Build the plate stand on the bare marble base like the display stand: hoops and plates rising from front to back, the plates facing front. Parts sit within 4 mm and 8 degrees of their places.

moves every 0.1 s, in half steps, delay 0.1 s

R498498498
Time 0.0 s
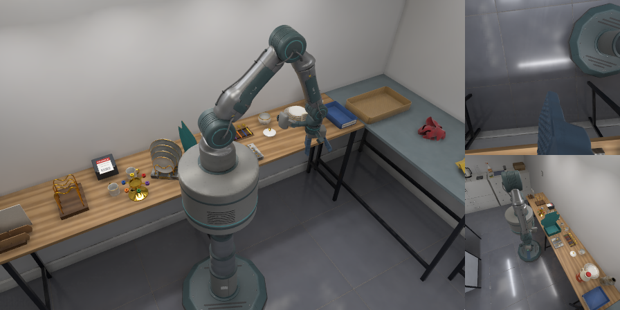C543 R594788565500600500400500494090e551640547

E508506
E528521
E558544
E591569
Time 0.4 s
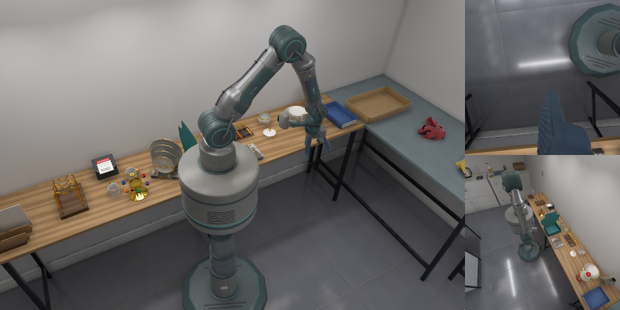C543 R594789565500600500400500494090e551640547

E621591
E644608
E657618
E660621
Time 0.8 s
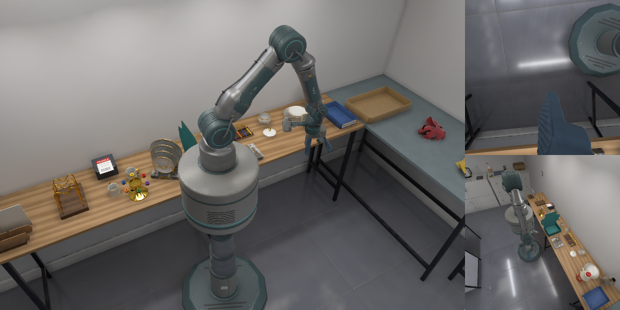C543 R594789565500600500400500494090e551640548

E653615
E636603
E610583
E577558
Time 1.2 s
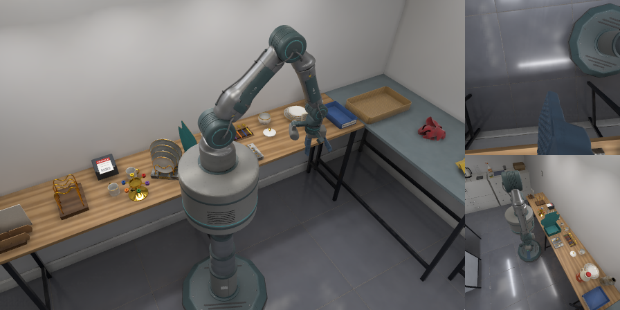C543 R594789565500600500400500494090e551640548

hold
hold
hold
hold
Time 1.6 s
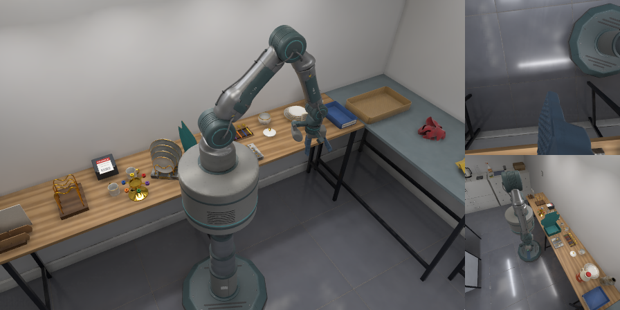C543 R594788565500600500400500494090e551640548

hold
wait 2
B499502500
B496510500
B491522500
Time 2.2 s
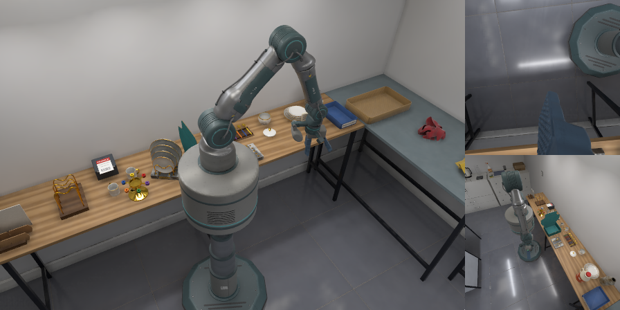C543 R593789565500600500400500494090e551640547

B486535500
B481546500
B478554500
B477558500
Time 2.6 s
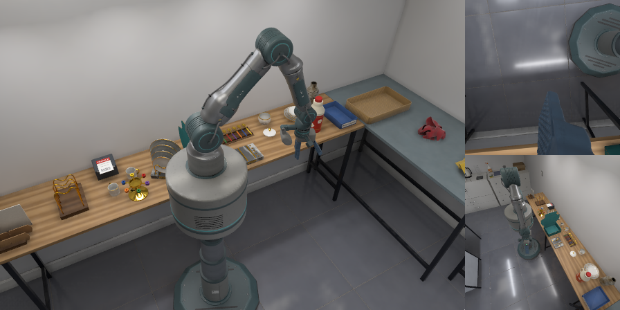C543 R578788557500600500400500494090e538640541

B477558499
B478555499
B480549500
B484539500
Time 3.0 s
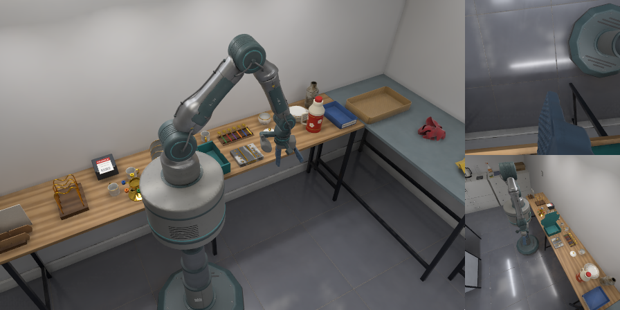C543 R555788546500600500400500494090e515640530

B489527500
B494514500
hold
hold
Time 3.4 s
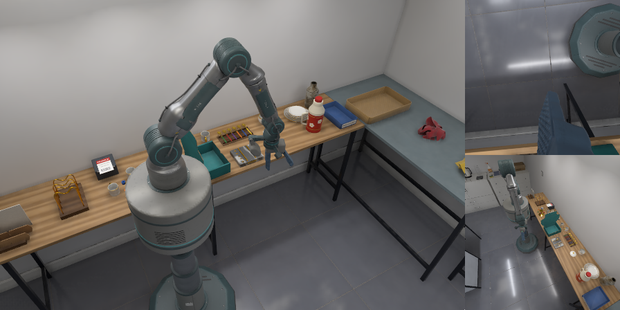C543 R545788541500600500400500494090e503641524

hold
hold
hold
hold
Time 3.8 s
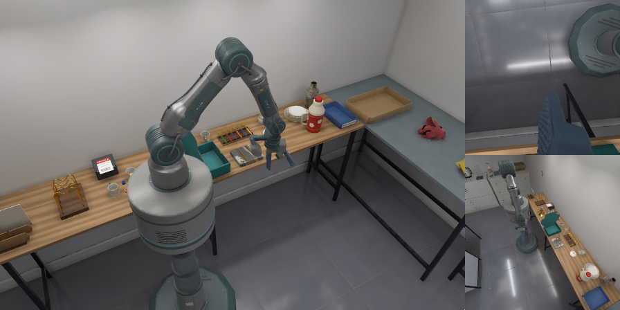C543 R546789541500600500400500494090e503640524

hold
hold
hold
hold
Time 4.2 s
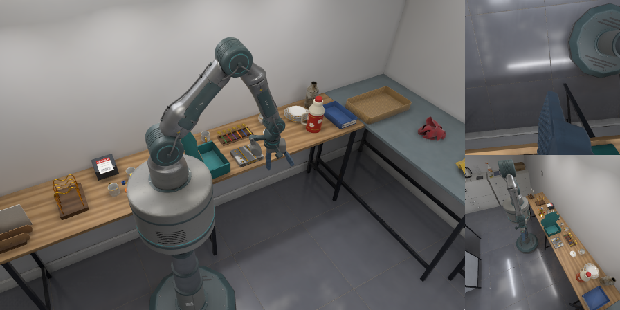C543 R546789541500600500400500494090e503640524

R472494504498496500460
R445488512496492502460
R414484522496486504460
R393482528494482503460
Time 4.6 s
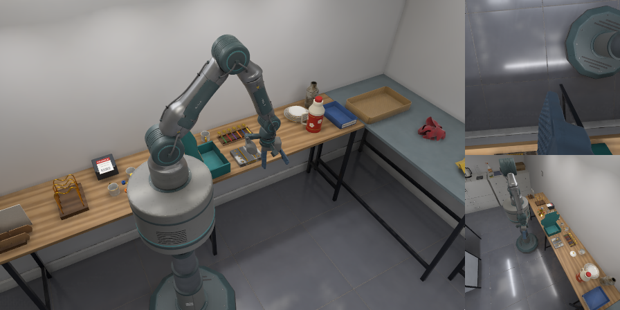C543 R538787543500600498401499490081e500639526

R379480534493480505460
R373476537493478507470
R369476533493478507500
R369478532492478506500
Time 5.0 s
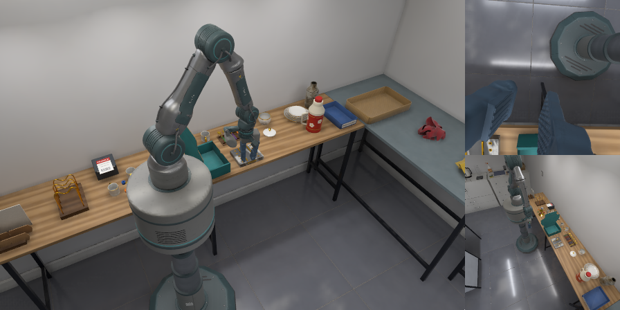C543 R513783551497600492403495475020e487632533

R368480531492478506500
R368480530492478506500
R368480527493476506500
R367482526495476507500
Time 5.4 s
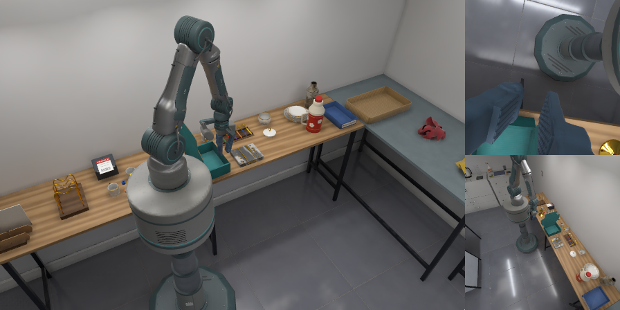C543 R486779558497599485409491460020e471627539

R367484523497476507500
R365484518496474507500
R366486513497474505500
R365486508498472506500
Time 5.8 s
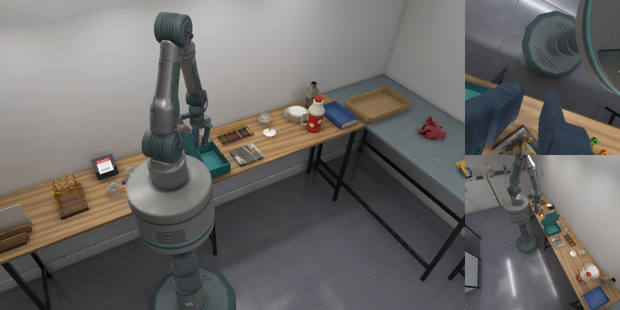C543 R458776563497598481418487444020e453624543

R364488505500472507500
R364488501499470507500
R365490495500470506500
R366490493501470507500
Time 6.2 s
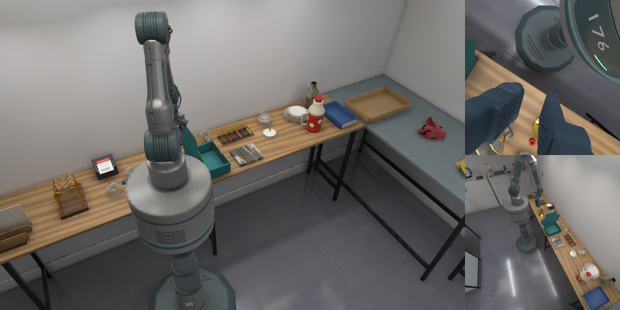C543 R430774563500598480432485428020e436623542

R366490488502468506500
R368488485503466508500
R367490481506466508500
R368490480505466509500
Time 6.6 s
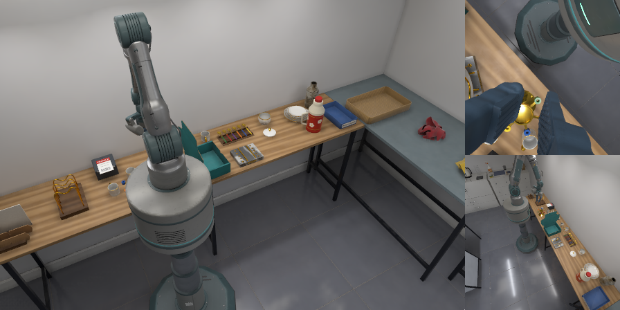C543 R402772561502598482451485414020e420622538

R369490476504466507500
R370490475504464509500
R370490474505464509500
R370490474505466509500
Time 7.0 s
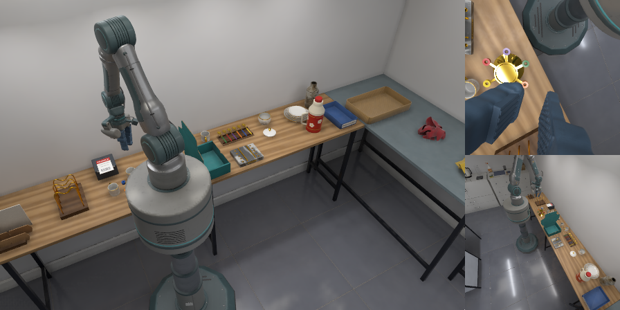C543 R375771556503599487475488404020e407623532

R369488472504466507500
R371488473503466508500
R369490473505466508500
R367490475504466506500
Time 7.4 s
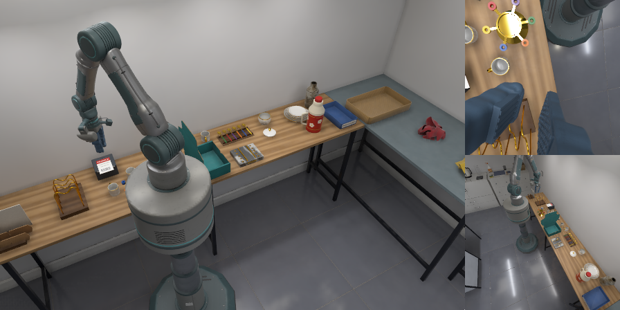C543 R348769550502600491500491400020e395627527

R367490475506466504500
R368490476506468505500
R370490477505468505500
R372488477505468505500
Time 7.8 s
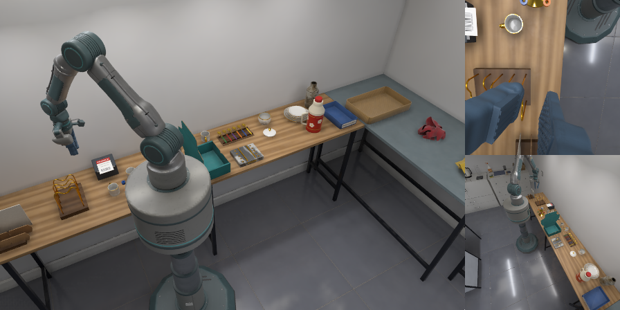C543 R320767545502600495524495403020e382633523

R383490479505470505500
R402492483505474504500
R432494487505482504500
R460494492503488504500
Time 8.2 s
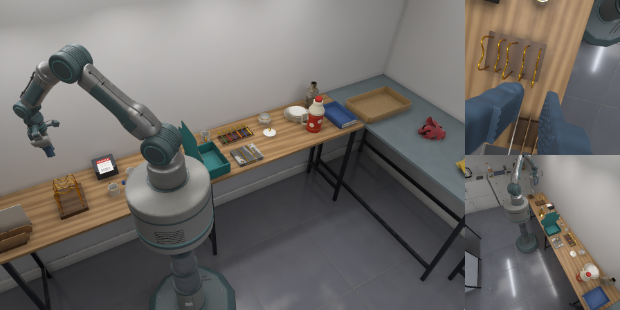C543 R297766541501600499544499410020e370642520

R484494496
R496496498
hold
hold
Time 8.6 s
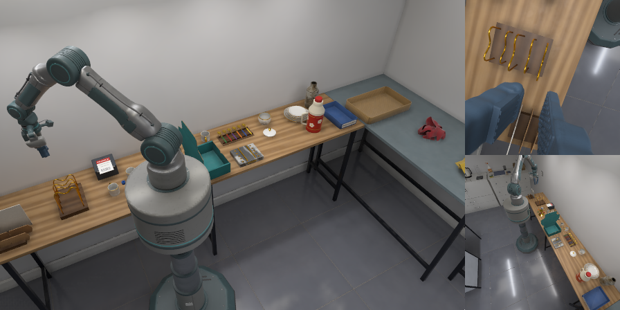C543 R293765540500600500547500412020e367644519

hold
hold
R505496496
hold
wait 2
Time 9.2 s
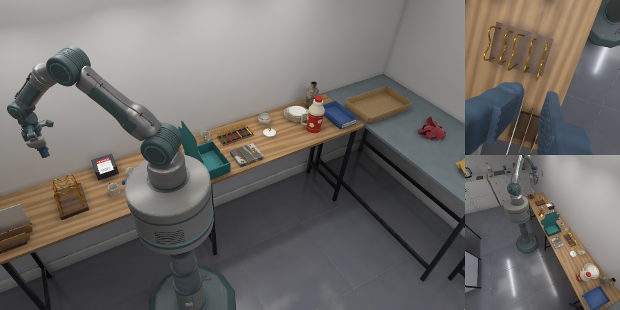C543 R294765540500600500547500412020e368644519

hold
R504502497
R504512497e496520500
R504526497e497534501
R504536497e497546501
R501542498e495550502
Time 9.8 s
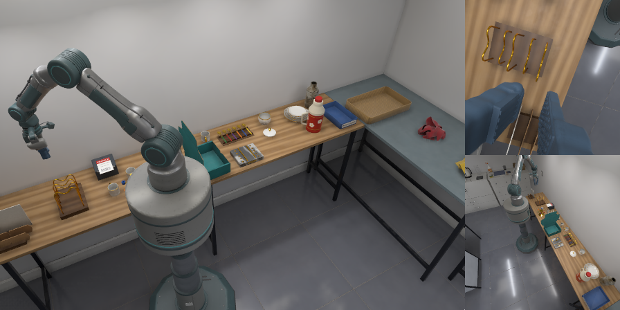C543 R294769540500600500547500412020e367647519

R501552498e492554502
R504548497e493552501
R504544497e496550500
R504540497e497548501
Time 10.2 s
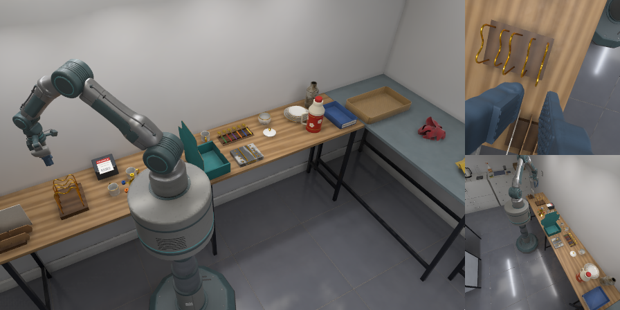C543 R294780540500600500547500412020e367657519

R504542497e495548502
R501538498e496546500
R501538498e496546500
R504540497e496546500
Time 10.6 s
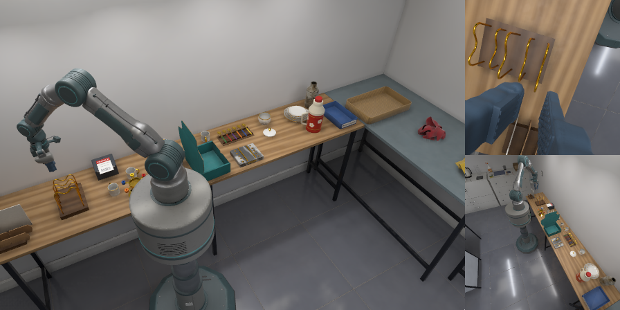C543 R294789540500600500547500412020e367666519

R504538497e497546501
R504540497e497548501
R503540499e497548501
R503542499e496548500
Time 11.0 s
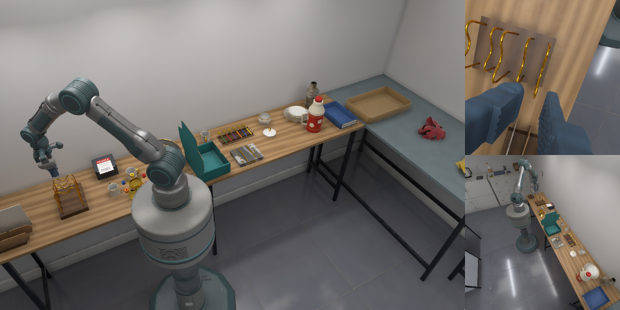C543 R294798540500600500547500412020e367675519

R501538498e496546500
R502540496e496546500
R502538496e497546501
R504536497e497546501
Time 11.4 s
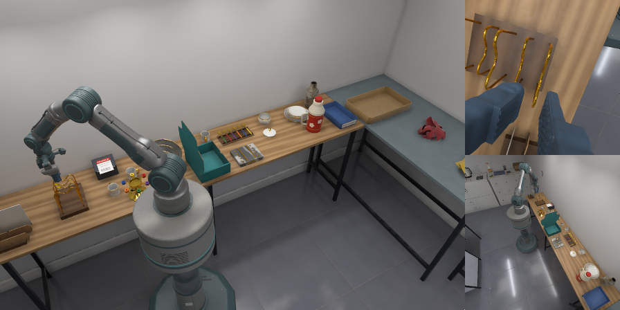C543 R294807540500600500547500412020e367684519

R503528499e502542501
R503518499e500530500
Re498516499
hold
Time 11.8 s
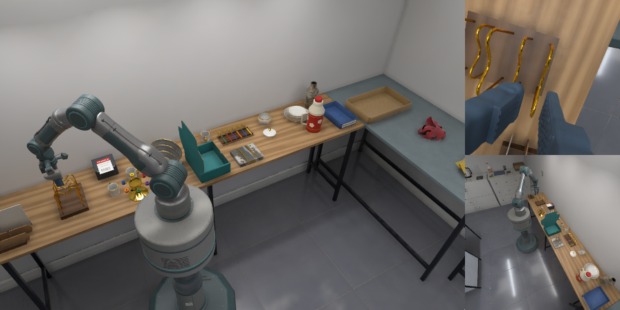C543 R294813540500600500547500412020e367692519

hold
hold
R506522494
R510544490
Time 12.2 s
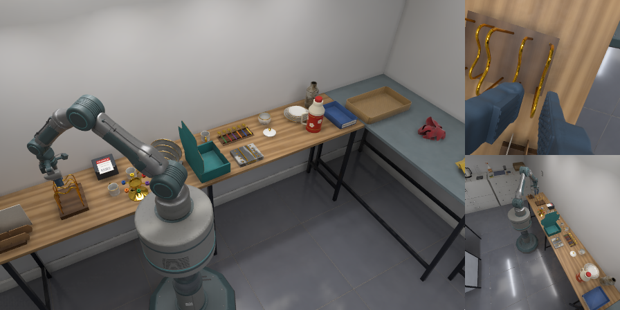C543 R294814540500600500547500412020e368692519

R510560490
R506558492
R506554497
R503544499
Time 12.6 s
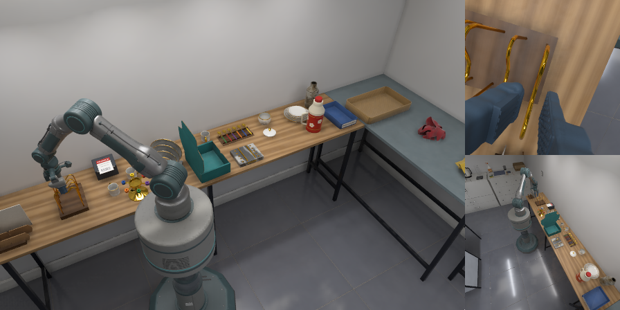C543 R295826538500600500547500412020e363697519

R501532503
R500520504
R501508503
hold
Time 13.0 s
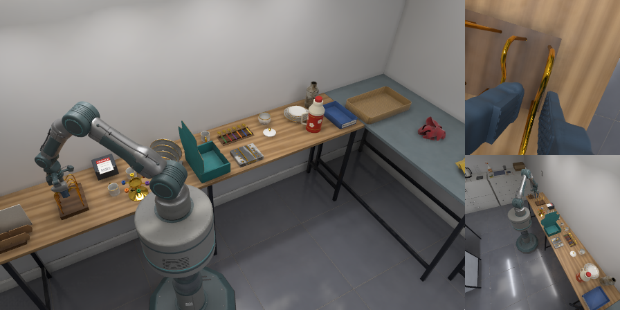C543 R295833539500600500547500412020e360701521

hold
R502498496500498500480
hold
hold
hold
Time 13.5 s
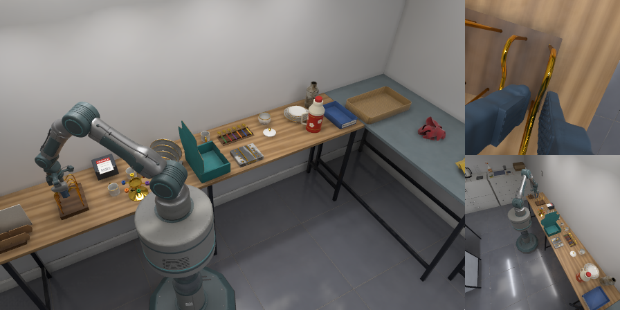C543 R295833539500600500547500412005e360701521

hold
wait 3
R503472499
R504448500
R511432501501504498500
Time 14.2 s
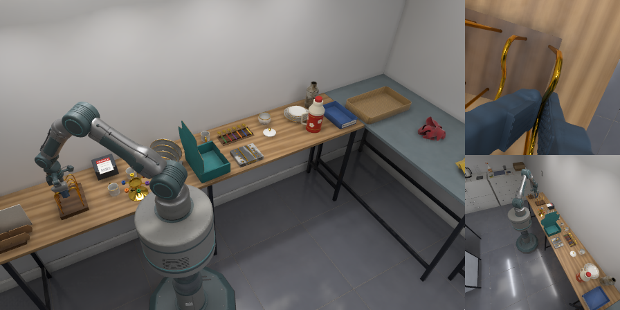C543 R295832539500600500547500412004e361700521

R526432503499508493500
R554432513499518486500
R583434522497526479500
R602436527497532472500
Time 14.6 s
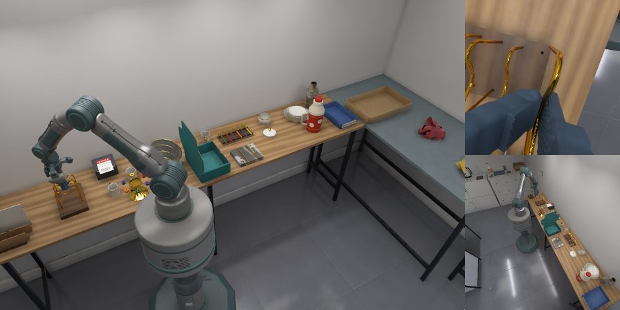C543 R300818540505600499541497409004e368692520

R611440529499534470500
R614444530500536468500
R616444531502536468500
R618444534505536466500
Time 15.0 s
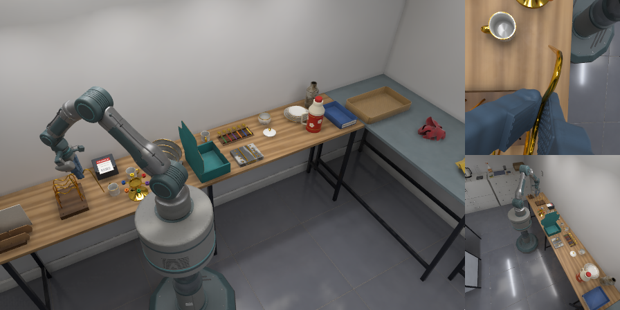C543 R322806547523597495517490402004e377685523

R617442534504534466500
R614442534506534466500
R612440534508534466500
R611440537510532465500
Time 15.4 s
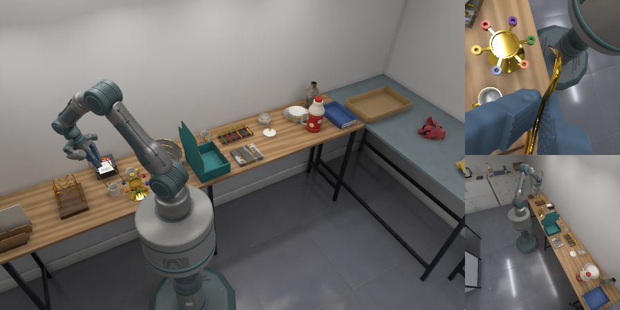C543 R346794554542590489490493401004e386679526

R609438541511532464500
R607436542513532465500
R608436545512532465500
R607436545514530466500
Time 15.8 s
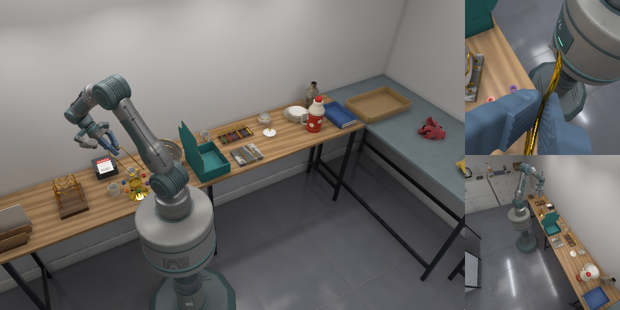C543 R368782563559579483466505406004e394676529

R605436547515530468500
R603436548517530467500
R603438547518532468500
R603444549518532467500
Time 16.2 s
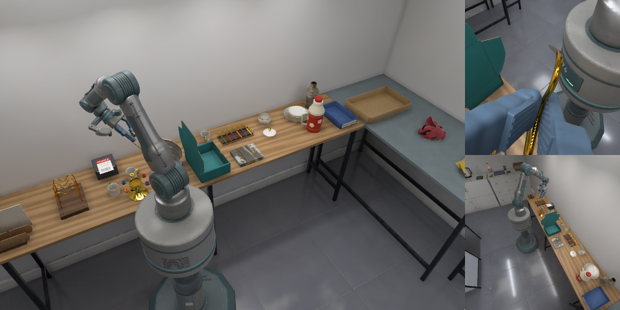C543 R389769573571566476449524417004e401674534

R604448551518532469500
R606454552521534471500
R607460551522534474500
R610474551523534477500
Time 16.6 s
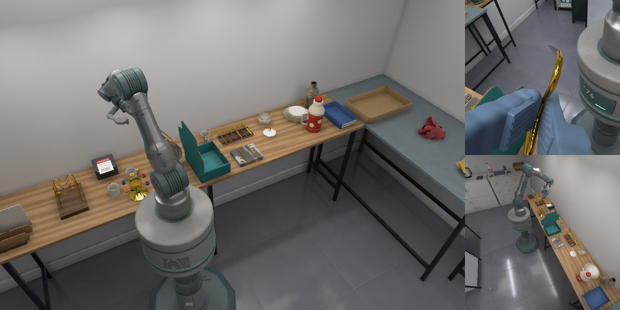C543 R410758584576555465438546436004e409674540

R611486554526534480500
R611502555529534484500
R610514554530532487500
R611528554529532491500
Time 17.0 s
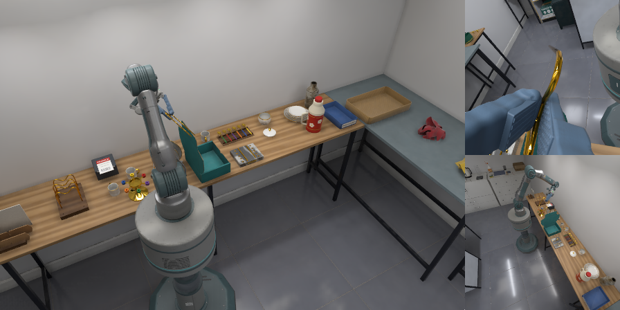C543 R433755595573552455432564463004e418676548

R608538555530532496500
R605548556531530500500
R600556557532530502500
R595562555534530505500
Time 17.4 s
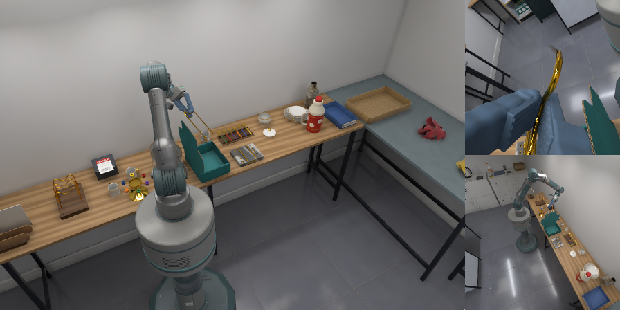C543 R455763607563559450429570494004e428680557

R591566557533530506500
R588570558531532510500
R584574559533532512500
R581576561533532513500
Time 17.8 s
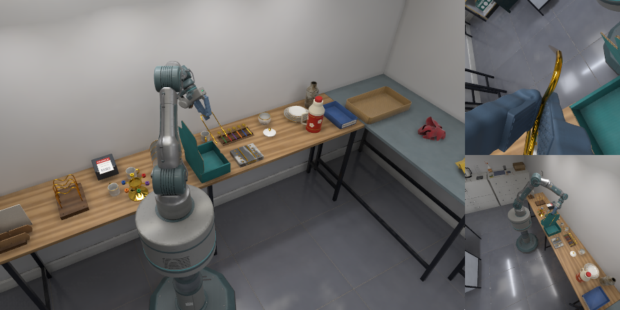C543 R473776619548573451428565526004e440686566

R578574561533530514500
R575574566534530515500
R575574568536532515500
R575572567535532514500
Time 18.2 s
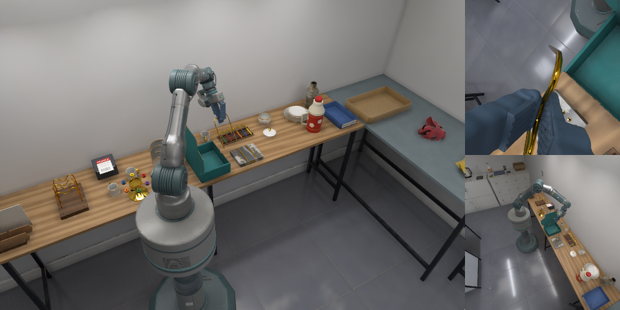C543 R490792632530587460432549555004e454695573

R576572566536532515500
R575572566536530513500
R575574564536530513500
R565572553531526512500
